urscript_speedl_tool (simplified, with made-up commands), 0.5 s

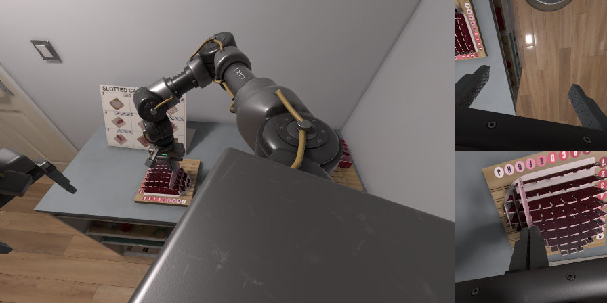R -210 594 436, 0 100 1, -100 0 9, 1. L -344 335 140, 0 100 0, -41 0 -91, 110. Base. Head -66 49. Camera 729, 0 75 66, 100 0 0

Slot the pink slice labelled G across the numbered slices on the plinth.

right: speedl(in_tool([0.001, 0.000, 0.025, 0.00, 0.00, 0.00]), a=5)
right: rq_move(255)
left: speedl(in_tool([0.000, 0.000, 0.000, 0.00, 0.00, 0.00]), a=5)
left: rq_move(0)
set_base([0.000, 0.000, 0.000])
set_head([0.00, 0.00])
